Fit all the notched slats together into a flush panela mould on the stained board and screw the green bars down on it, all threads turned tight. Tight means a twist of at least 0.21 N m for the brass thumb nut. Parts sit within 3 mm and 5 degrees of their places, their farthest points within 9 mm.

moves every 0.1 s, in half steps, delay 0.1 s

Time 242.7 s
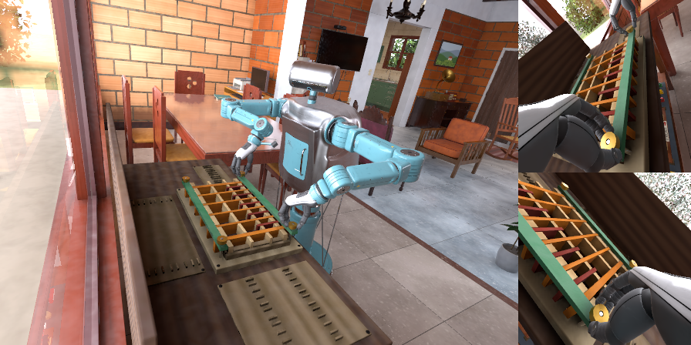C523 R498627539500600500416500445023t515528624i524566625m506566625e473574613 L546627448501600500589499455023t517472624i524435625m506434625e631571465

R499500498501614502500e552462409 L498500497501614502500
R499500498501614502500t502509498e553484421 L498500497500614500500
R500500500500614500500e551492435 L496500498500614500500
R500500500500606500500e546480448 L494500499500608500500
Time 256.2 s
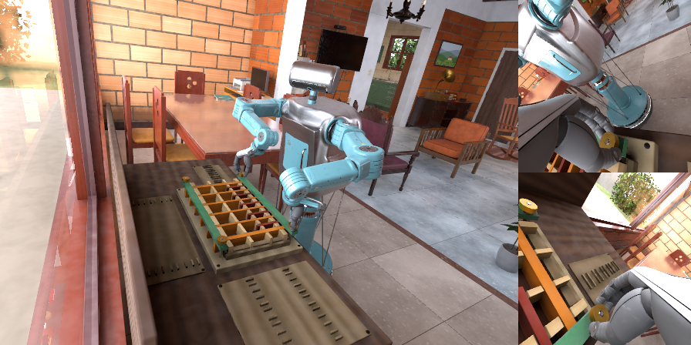C523 R498628539499600500432499574023t514528624i524566625m507566625e491567586 L546628447500600500470500405023t517471624i524434625m507433625e595570458

Rt504511498m499496498 L493498500499514498500
R497500500500504500500
hold
hold
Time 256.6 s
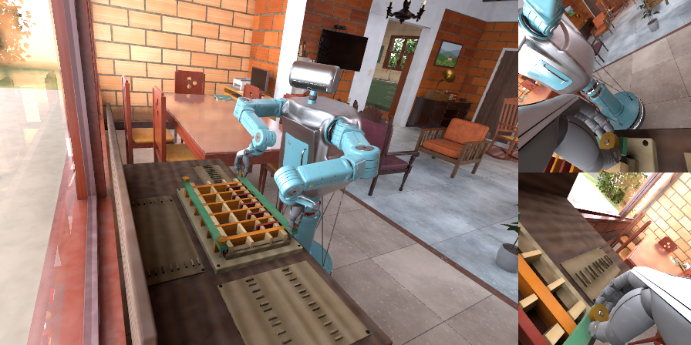C523 R498628539499600500440499580023t515528624i524566625m506565625e492567585 L546628447501600500461500408023t516471624i524434625m507433625e592570459

L498500501500500500500
hold
L497500500
hold
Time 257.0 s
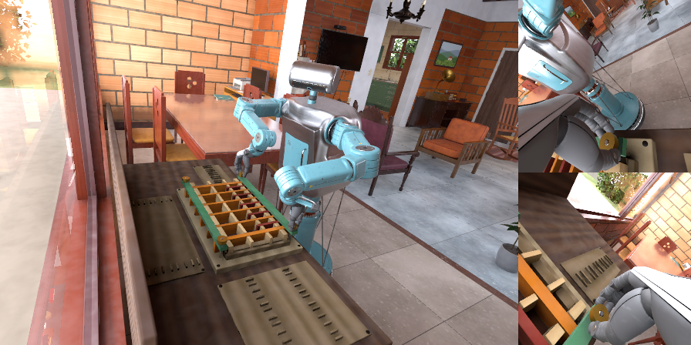C523 R498628539499600500440499580023t515528624i524566625m506565625e492567584 L546628447501600500461500408023t515472624i524435625m507433625e593570459

L500500500
hold
hold
hold
